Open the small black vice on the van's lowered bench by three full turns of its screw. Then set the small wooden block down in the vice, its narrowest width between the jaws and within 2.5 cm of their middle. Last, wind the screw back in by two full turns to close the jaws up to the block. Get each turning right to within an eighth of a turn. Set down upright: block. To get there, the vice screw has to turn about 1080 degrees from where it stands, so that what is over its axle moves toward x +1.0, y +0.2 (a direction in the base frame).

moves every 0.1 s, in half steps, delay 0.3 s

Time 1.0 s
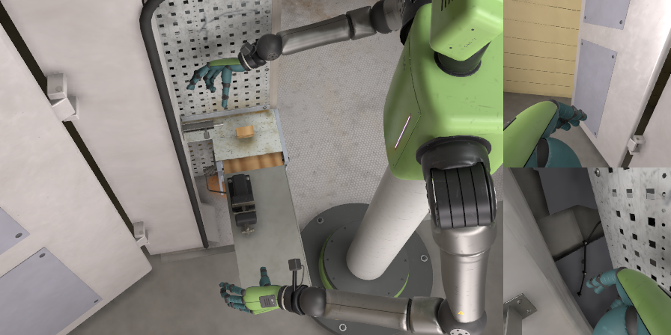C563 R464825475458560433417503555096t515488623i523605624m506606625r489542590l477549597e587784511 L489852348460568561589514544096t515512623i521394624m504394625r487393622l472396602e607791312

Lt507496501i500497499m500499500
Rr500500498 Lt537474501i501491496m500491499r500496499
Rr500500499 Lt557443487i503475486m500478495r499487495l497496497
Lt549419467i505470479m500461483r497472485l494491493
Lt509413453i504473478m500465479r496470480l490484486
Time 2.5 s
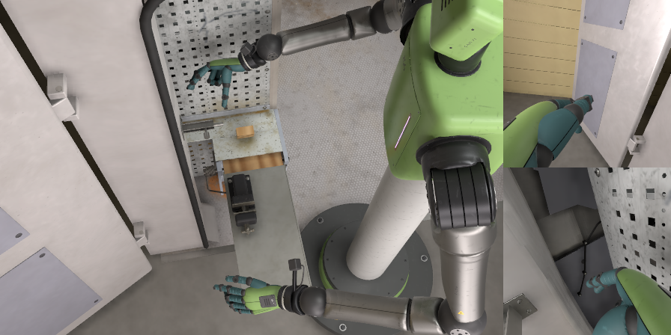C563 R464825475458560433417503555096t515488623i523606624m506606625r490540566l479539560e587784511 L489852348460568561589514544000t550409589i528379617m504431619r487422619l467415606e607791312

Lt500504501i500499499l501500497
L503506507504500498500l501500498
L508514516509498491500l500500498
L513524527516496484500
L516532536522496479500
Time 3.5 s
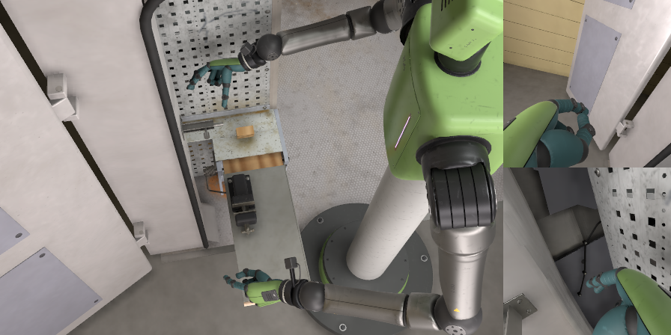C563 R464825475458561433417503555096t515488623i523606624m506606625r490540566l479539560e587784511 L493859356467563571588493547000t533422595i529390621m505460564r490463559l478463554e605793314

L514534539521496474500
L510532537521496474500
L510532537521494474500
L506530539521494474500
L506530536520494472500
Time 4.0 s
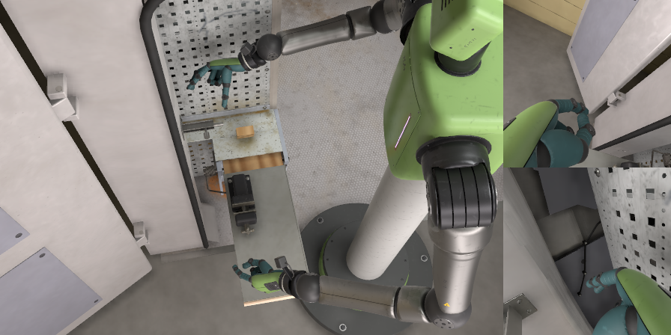C563 R464825475458561433417503555096t515488623i523606624m506606625r490540566l479539560e587784511 L497868368478552583580462546000t533422595i529390621m505460564r490463559l478462555e600795318

L504528535520494472500
L506530536518494471500
L503528534518494471500
L501528533518494471500
L501528533515494472500
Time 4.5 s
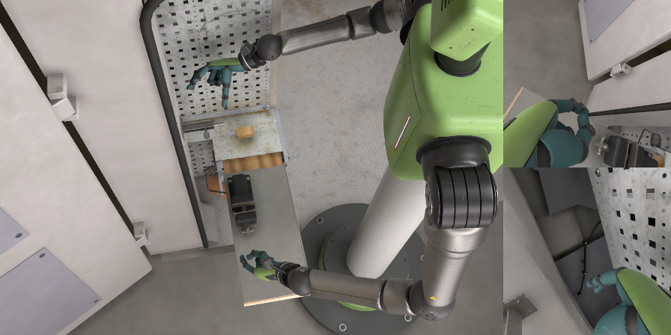C563 R464825475458561433417503555096t515488623i523606624m506606625r490540566l479539560e587784511 L500876379485539591564434539000t533422595i529390621m505460564r490463559l478462555e593798323

L498528533514492470500
L497524532514492470500
L495522528511494474500
L496518522510496480500
L498514516507496483500
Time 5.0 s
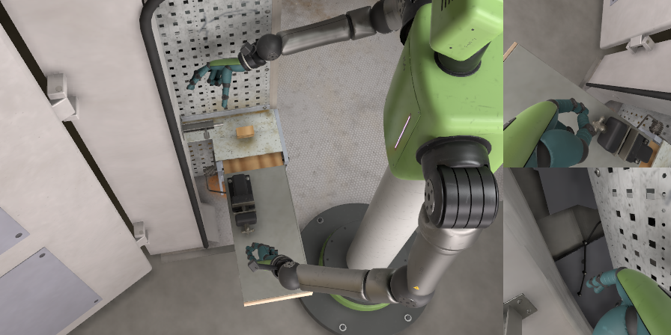C563 R464825475458561433417503555096t515488623i523606624m506606625r490540566l479539560e587784511 L501883389488527595540413530000t533422595i529390621m505460564r490463559l478462555e584800331

L497508510
L499504504501498496500
hold
hold
R500502500 L500498503
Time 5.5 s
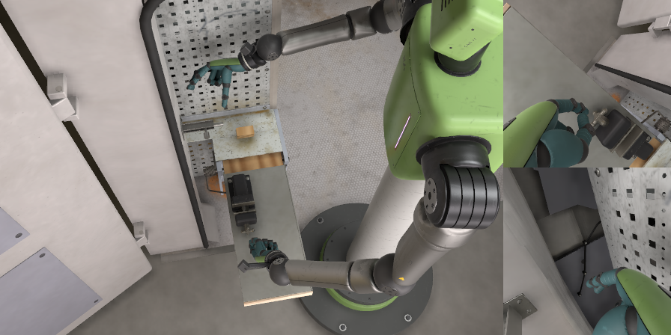C563 R464825475458561433417503555096t515488623i523606624m506606625r490540566l479539560e587784511 L500888394488521597523405523000t533422595i529390621m505460564r490463559l478462555e576800337

R503508502506498499500 L506494519
R508516503510494500500 L510492537
R512526504516492499500 L510492534
R511532505520490500500 L506496522
R514536505523490499500 L500500527
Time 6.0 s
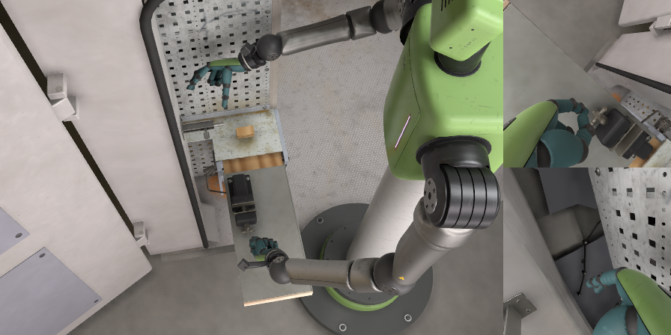C563 R464825475458562433416502555096t515488623i523606624m506606625r490540566l479539560e587784511 L500887396488521597522405523000t533422595i529390621m505460564r490463559l478462555e577800337

R513536507523490499500 L492502536
R514538505520488500500 L478498524
R515538506520488500500 L469498502
R518540506523490499500 L466502493
R518544506523490499500 L466508493i502499500
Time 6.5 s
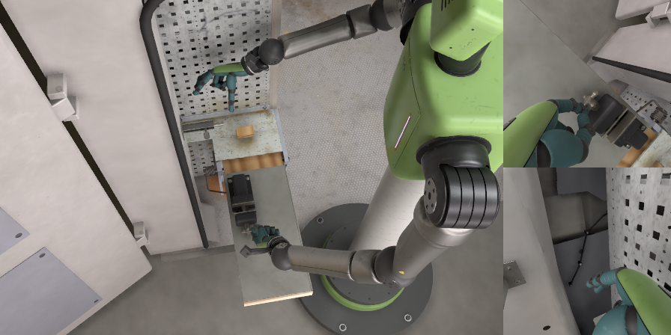C563 R468835477465574442412494546096t515488623i523606624m506606625r490540566l479539560e587783513 L501886405488521597522405523000t533422595i529390621m505460564r490463559l478462555e577801342

R515544506523490499500 L473518493
R514540505523490499500 L483526493i503496499
R515536503521490498500 L496530495i503495498
R512532504520490500500 L505528493i502494498
R512530504522488501500 L505510472i500494498
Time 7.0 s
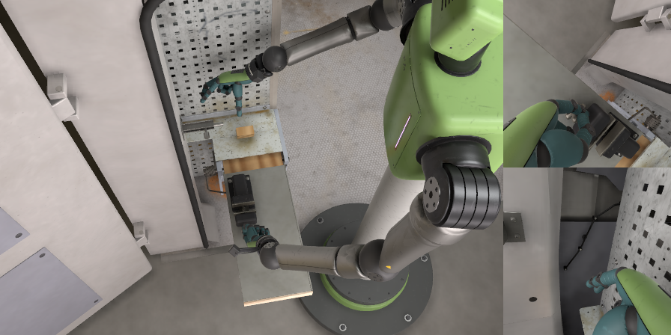C563 R473846479471584455407486534096t515488623i523606624m506606625r490540566l479539560e588783512 L493888405488521597522405523000t533422595i527394623m505460564r490463559l478462555e568799345

R513532502523488499500 L510492455i499493497
R513532502521490498500 L545488478
R512532504521490498500 L576486518i499500500e588514470
R514534505523490499500 L551490539i499503501
R512534504522490501500 L504494540
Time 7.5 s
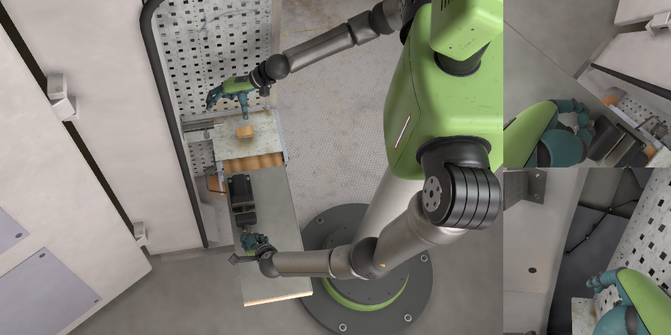C563 R477856481475592471404481521096t515488623i523606624m506606625r490540566l479539560e588785510 L494892399488521597522405524000t533422595i530389621m505460564r490463559l478462555e565799344

R514536505522490501500 L483488527
R514534505523490499500 L481480506
R515536503521490498500 L475480494
R514538505521488498500 L466484493i501501501
R515538503523488499500 L466496493i502502501
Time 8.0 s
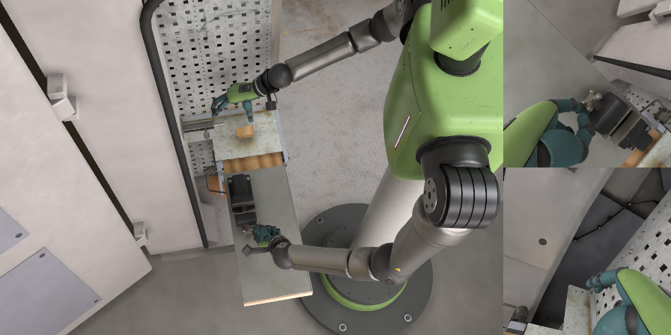C563 R480865483478597488403479507096t515488623i523606624m506606625r490540566l479539560e589787506 L502889406488521597522405524000t533422595i529390621m505460564r490463559l478462555e576801343

R513536502522490501500 L466508493
R515538503520490500500 L473518493i504498499
R515538506521490498500 L482526494
R514534505520490500500 L496530495i503495498
R513530502519492501500 L506526492i502494498
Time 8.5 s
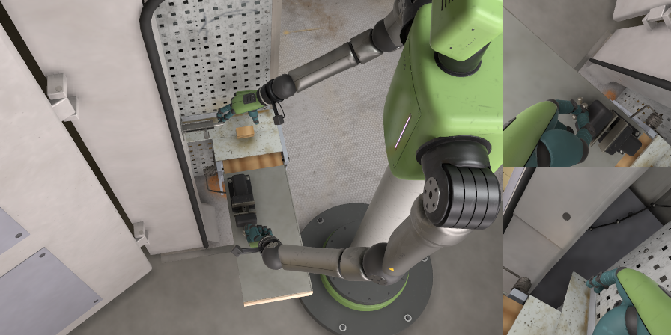C563 R485876484480598506402480492096t515488623i523606624m506606625r490540566l479539560e589791500 L495887405488521597521405523000t533422595i527395623m505460564r490463559l478462555e570800343

R510524503514494500500 L507510470i500493498
R507518500510496500500 L503496451i500493498
R503508500506498499500 L500494463i499495498
L498496489i498501500
Li498503501
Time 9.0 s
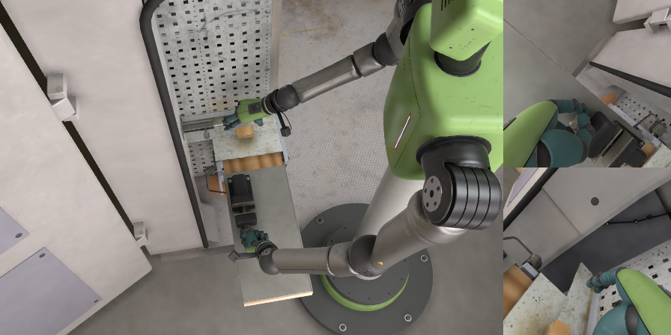C563 R488885486479595522403483480096t515488623i523606624m506606625r490540566l479539560e591795492 L493892401488521597522405523000t533422595i532391622m505460564r490463559l478462555e563798346

hold
R499502502 L508498503
R500508503 L541494515
R502516504 L571490528
R503522507 L551492539
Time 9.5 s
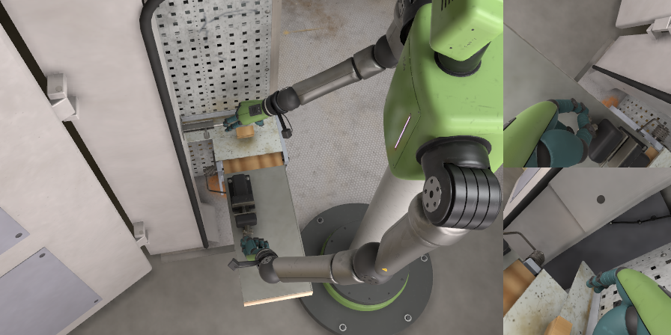C563 R489886486479595524404484479096t515488623i523606624m506606625r490540566l479539560e590795490 L493892397488521597522405523000t533422595i529390621m505460564r490463559l478462555e565799342

R501526508501500498500 L510494541
R500528510 L486488527
R500528510 L481480506
R501528508 L475480494
R499528509 L466486493
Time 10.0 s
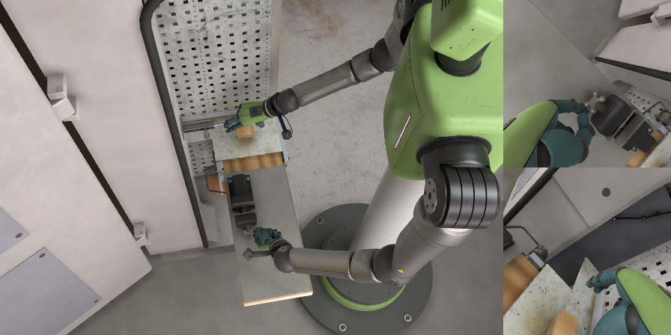C563 R489890487480595524403485479096t515488623i523606624m506606625r490540566l479539560e588796488 L503890404488521597522405524000t533422595i529390621m505460564r490463559l478462555e577801343

R499528509 L466496493
R500528507 L466506493
R499524509 L473518493i504498499
R498520506 L483528493
R498514503 L495530494i503495498
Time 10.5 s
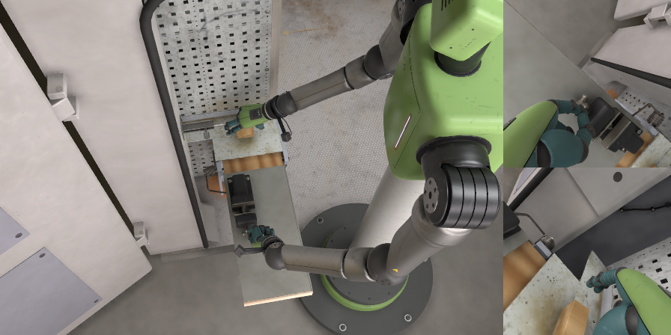C563 R489898490480595524403485479096t515488623i523606624m506606625r490540566l479539560e583798482 L497886404488521597521405523000t533422595i526392622m505460564r490463559l478462555e572800343

R502510501 L505526493
L505510472i500493497
R500502500 L503494451i500493497
L502492462i499495498
Li498501501
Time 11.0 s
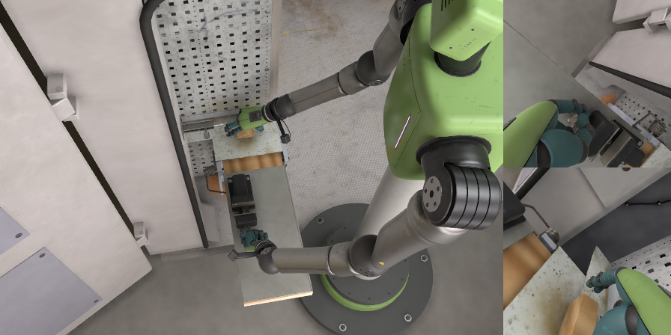C563 R489903491480595524403485479096t515488623i523606624m506606625r490540566l479539560e578798478 L493892403488521597522405523000t533422595i531393622m505460564r490463559l478462555e563798347

L497498500i498503502
hold
hold
hold
Rt500505501i500491501m500494500 L541494515
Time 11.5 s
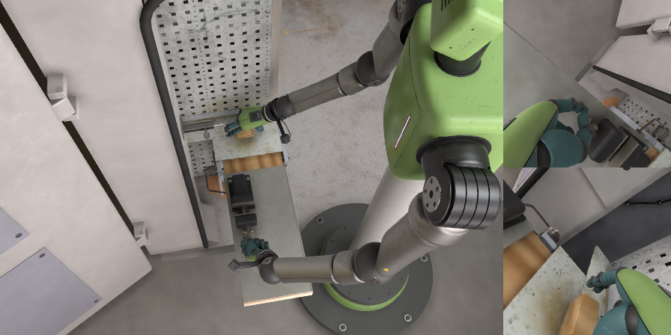C563 R489903491480595524403485479096t515488623i523606624m506606625r490540566l479539560e577798478 L493891396488521597522405524000t533422595i529388621m505460564r490463559l478462555e566799342

Rt500511501i500486501m500489500 L577488530e587514479
R500500500498498499500t500511501i501486500m500488500 L557492541
R498500499t500513500i501489500m500488500 L510494541
Rt500512500i500488500m500488500 L486486527
Rt500512500i500487500m500488500 L482480504
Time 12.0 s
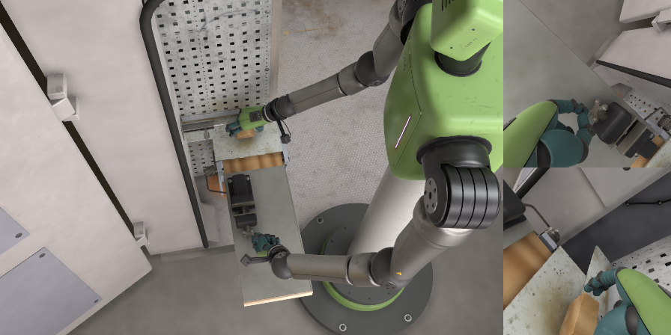C563 R489903491480595524403485479085t515496624i523594625m506598625r490540566l479539560e577798478 L503890400488522597522405524000t533422595i529390622m505460564r490463559l478462555e575800340

Rt500512500i500488500m500488500 L474482496
Rt500499500i500501500m500488500 L466488493
Rt501513499i499494499m500496499r500500499l500500499 L465498490
Rt502530496i498487498m500492497r500500497l501500497 L467508491i503499499
R500492500t503542490i498481496m500486495 L474518491i504498499
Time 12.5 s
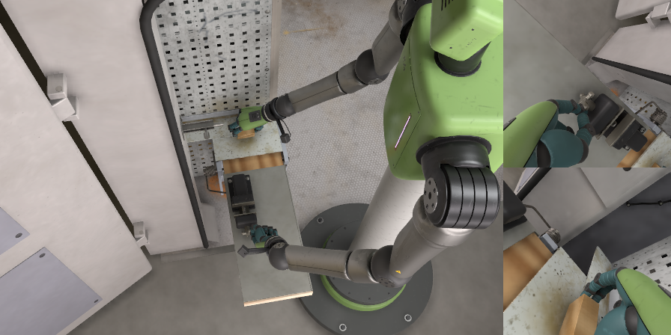C563 R489903491480595523403485478057t515508624i524580626m506581626r490540566l479539560e577798479 L499886404488521597521405524000t533422595i527390622m505460564r490463559l478462555e575800341

R501478498t503540491r500500497l501501497 L485526494i504497498
R501460496t503541490i498478496m500482495r500500497l501500497 L497530498i503495498
R501446491r500500497l500500498 L505528493i502494497
R500440486m499482495r500500497l500500498 L505510472i500493497
R501440481 L509494453i500494498
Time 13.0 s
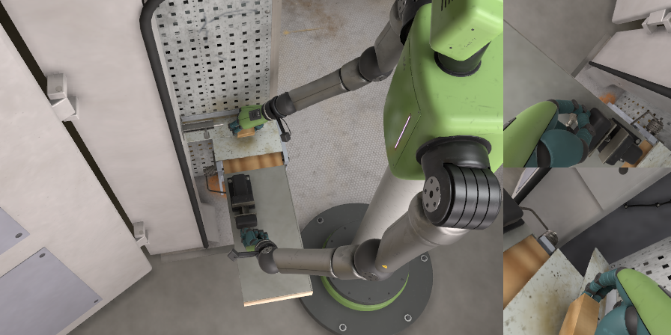C563 R489900491480595523403486478055t515511624i524580625m506580625r490540563l479540556e580798482 L493890403488521597522405523000t533422595i530395623m505460564r490463559l478462555e566799345

R502446470r500501497l500501498e526486533 L545488475i498496499
R502456460e520492517 L576486518i498500501
R499468450494500501500e510498503 L552490540i498502501
R499480443490500500500r499501498l500501498 L504494542
R499488440490500497500 L481488526
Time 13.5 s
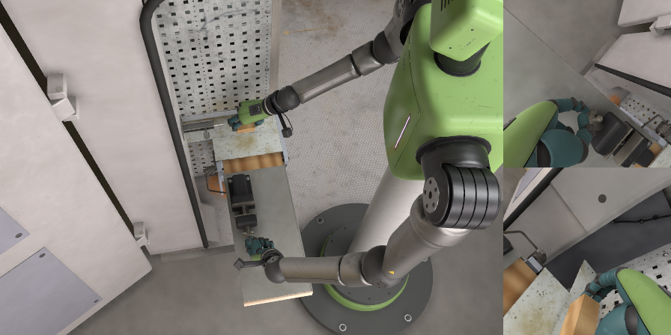C563 R489884485480595523403485478054t515510625i523579625m506580625r491540558l479540553e590794493 L500891397488522597522405524000t533422595i531388620m505460564r490463559l478462555e570800341

R499492440491500499500 L481478506
R497496439493500500500r500502499 L476480495
R500498438493500500500 L467486494i501502501
R499496440493500500500 L466496493i502502501
R500496438493500500500 L466506493
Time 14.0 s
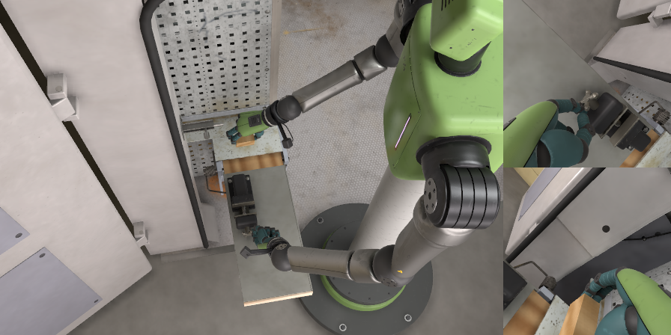C563 R489880469481597516403484480054t515510625i523579625m506580625r490541556l478541551e591795491 L501887404488521597521405524000t533422595i527388621m505460564r490463559l478462555e577801342

R498496437493500500500 L471518492i504498499
R499496440491500499500 L483528493i504497499
R498496437491500499500 L495530497i503496498
R500498438494500498500 L506526495i502494498
R500498438494500498500e493506468 L505510472
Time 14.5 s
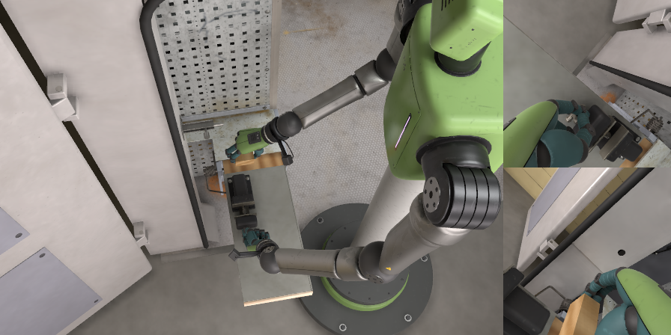C563 R489879451481598509403483481054t515510625i523579625m506580625r490543556l478541551e591798482 L493889402488521597522405523000t533422595i528395623m505460564r490463559l478462555e568799343

R499496440493500500500e493506468 L509494453i500493497
R499496440493500500500e496506465 L546488477i499495498
R500498438491500499500 L576486518i498500500
R500500438491500499500 L552490540
R498504442491500499500 L505494541i498502501
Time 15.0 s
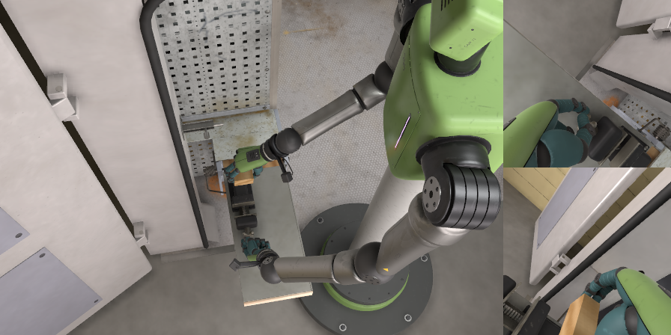C563 R488879434483598502403483482054t515510625i523579625m506580625r490543556l478541551e590800472 L495891396488522597522405524000t533422595i531389621m505460564r490463559l478462555e566799343

R497512449493500500500 L483488527
R501522461 L478480506
R501526478 L474480496
R499524494 L466484493
L464496492i503502500
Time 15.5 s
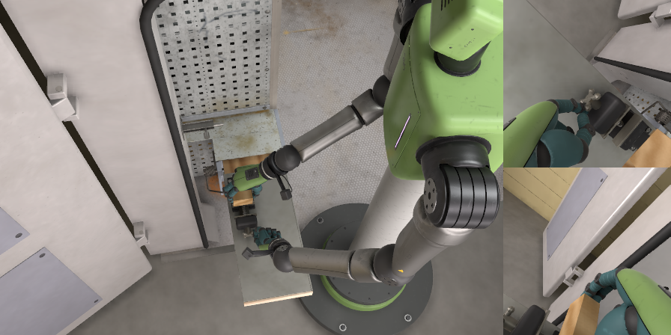C563 R488880418483598495403483484054t515510625i523579625m506580625r490543556l478541551e588801461 L502889403488521597522405524000t533422595i528389621m505460564r490463559l478462555e577801342

R500504500 L467508491
L473518493
L482526494i504498499
L493528495i503497499
L508528496i502495499
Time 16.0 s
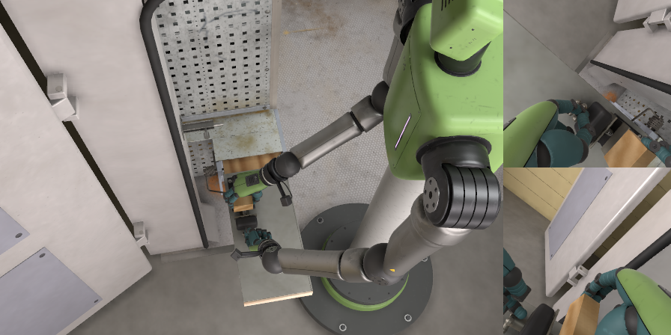C563 R488885416483598495403483484054t515510625i523579625m506580625r490543556l478541551e587801456 L495888402488521597521405523000t533422595i527395622m505460564r490463559l478462555e571800342

L522522501
L527514497i500493498
L517506470i500493498
L505498445i497495498
L499496457i495498499
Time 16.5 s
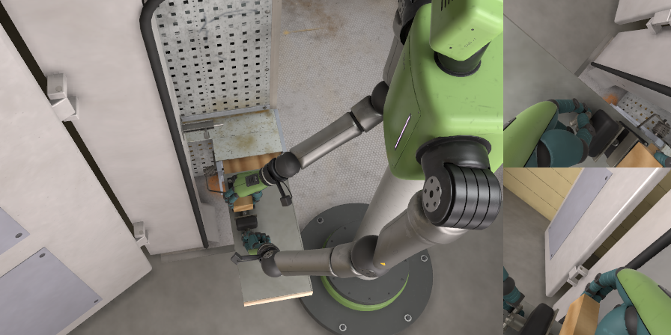C563 R488884416483598495403483484054t515510625i523579625m506580625r490543556l478541551e586801456 L495893402488521597523405523000t533422595i534392622m505460564r490463559l478462555e564798347

L498498486i496501500
Li497502501
Li499503501
R500502500 Li500502501
R502512501501500498500
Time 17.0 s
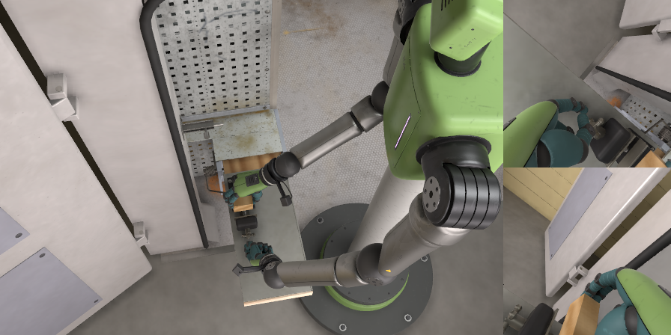C563 R488884417483598495403483484054t515510625i523579625m506580625r490543556l478541551e587801456 L496893393488521597522405524000t533422595i529388620m505460564r490463559l478462555e567799342

R503524500501500496500
R504534501502500494500
R504538501501500496500e477498494
R503538500500502497500e475498494
R499536502e474498489
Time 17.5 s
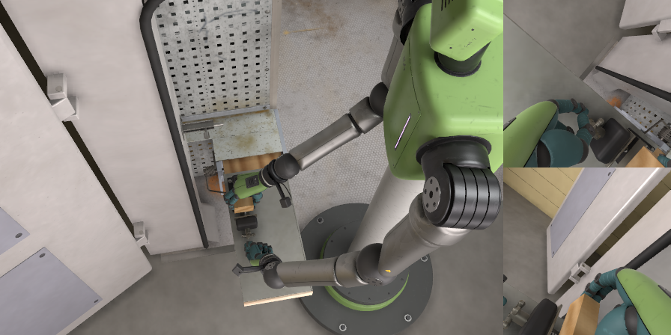C563 R488888417485599496403485483054t515510625i523579625m506580625r490543556l478541551e585801455 L496893393488521597522405524000t533422595i529390621m505460564r490463559l478462555e567799342

R500532500e477496481
R500528500e481496479
R501522498e486496482
R500512497
R500506500
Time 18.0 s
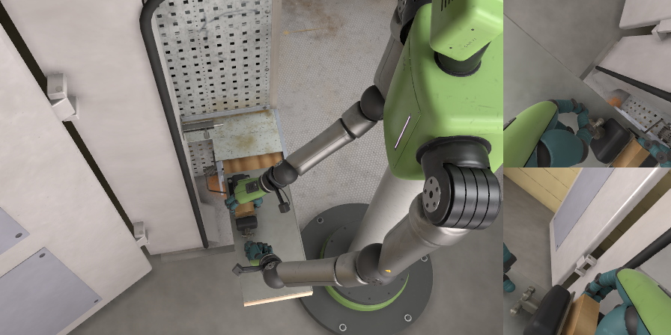C563 R489898417487599496402487484054t515510625i523579625m506580625r490543556l478541551e579801452 L496893394488521597522405524000t533422595i529390621m505460564r490463559l478462555e567799342

hold
hold
Rt503531494i499484498m500487498 L497476508e517502480
Rt501511499i500494499m500495499 L494454515
Rt500499500i500501500m500501500 L495460514
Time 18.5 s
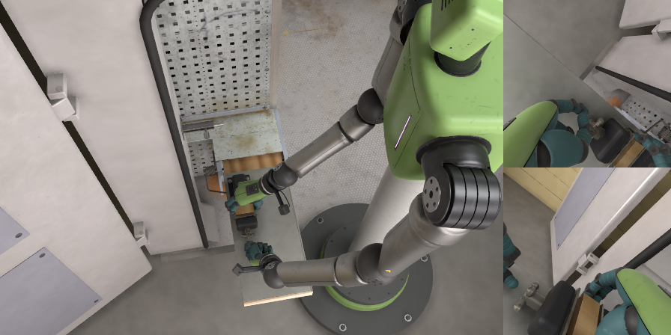C563 R489900417487599496402487484054t514510625i523579625m506580625r490543556l478541551e576800449 L496893394488521597522405523000t533422595i529390621m505460564r490463559l478462555e567799342

R502498501t500499500 L495478511
R499486502t500499500i500502500m500502500e503504530 L494492523
R499472502t500499500i500502500m500502500e508504547 L499500536
R499448502t500495500i500506500m500505500r500499501l500499501 L511500530
R502426501t500492500i500510500m500510500r500499502l501498503 L525502513
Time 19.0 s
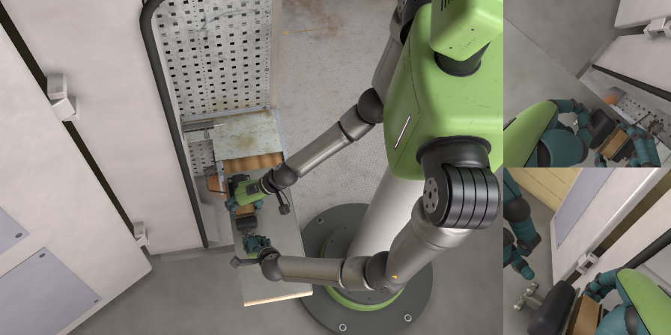C563 R489900417487599496402487484059t514507624i524581625m506582625r490543556l478541551e577800449 L495886397488522597522405524000t533422595i529390621m505460564r490463559l478462555e572800338

R506422509500498503500t500489500i500514500m500515500r500498506l500498505 L531508505
R509434519498498506500t501487499i500514500m500517500r500499504 L531516505
R507452527497500515500t501488498i500510500m500514500l500500502 L525522506
R508466533495500524500i500506500r500500502l500501503 L519530504
R511476540496500526500i500504499m500503500 L507530500i497497499
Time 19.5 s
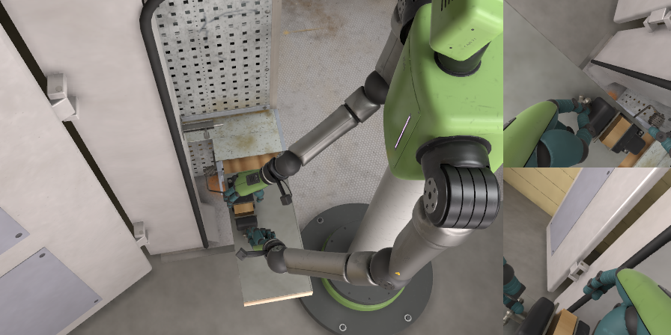C563 R489883418486599496402485484083t514497625i524595626m506596625r490541560l478539555e583801465 L499886402488521597523405524000t533422595i531391622m505460564r490463559l478462555e575800340

R510478544496502526500t500499500r500500502l501500502 L500526493i497495498
R510478544495502528500r500500502l501500501 L505510472
R512478545496500526500r500500502l501500501 L507494453i499493498
R516480546497500525500r500500502l500500501 L468488459i500493498
R515482545496500526500r500500502l500499501e534488418 L422486488i501498499
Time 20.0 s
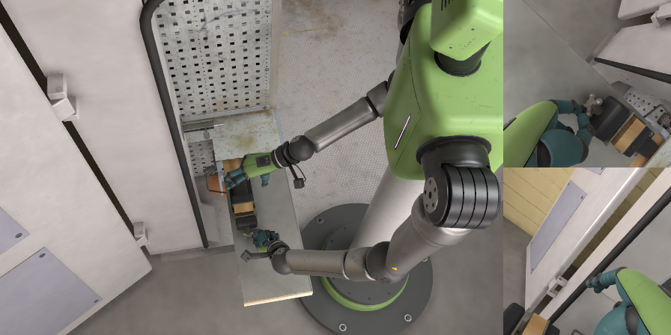C563 R491874428464593492408463485096t515487623i524605624m506606625r490541563l478540558e598800467 L502892402488521597522405523000t533422595i527395623m505460564r490463559l478462555e573800343

R514484542497502525500e520490448 L434490519i502502500
R510484537496502522500 L479496536
R509486529497500518500 L509490529
R503490520499500512500e503500502 L518480513
R502496511 L526480504
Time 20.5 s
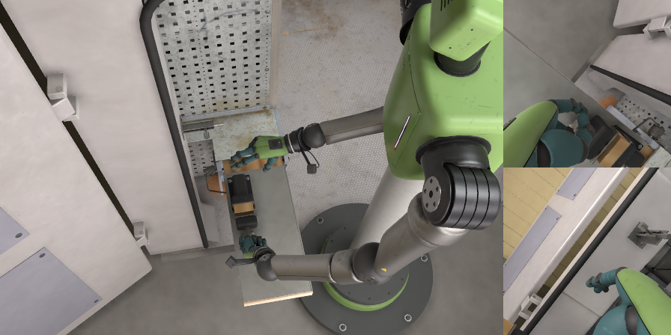C563 R494868440443582489419442487096t515488623i524606624m506606625r490541566l478539560e610798449 L492890399488521597522405523000t533422595i528389621m505460564r490463559l478462555e565799342

R500500503499500502500 L531488508
L534500507
L531510508i497502501
L528522505i496502502
L523530506i496502501
